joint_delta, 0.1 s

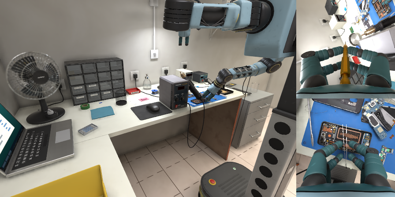R joints 23 18 -77 96 0 -70 153, 381 20 779, 47 13 -87, 28 -96 0, 12, tips 19 -14 131, 19 14 131, -19 14 131, -19 -14 131. L joints 83 84 -71 135 -93 57 -164, 459 200 1170, 55 -42 -72, -57 44 -69, 4, tips 19 10 109, 19 -11 109, -19 -6 108, -19 6 108. Torso joints 785. Base. Camera -331 857 1214, 82 -42 -39, -46 -89 -2

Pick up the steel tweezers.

R501498501494502504498499t500500500i500500500m500500500r500500500 L500500500500500500500496t500495497i501509493m500506496r500495496 B500500500
